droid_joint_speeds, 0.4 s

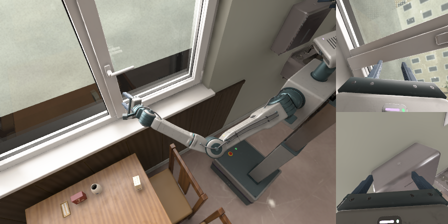R joints 57 125 129 101 -74 -110, 324 -463 1556, 85 -29 -44, -45 -82 -34, 110. L joints 30 71 59 -74 37 21, 651 833 1277, 98 6 -17, 18 -40 90, 54. Torso joints 823. Camera -18 1076 2074, 46 -38 -80, -62 -78 2

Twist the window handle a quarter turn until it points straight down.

[-0.01, 0.00, 0.00, 0.00, 0.00, 0.00, 0.00, 0.36, 0.11, 0.03, 0.13, 0.37, 0.52, 0.51, 0.000]
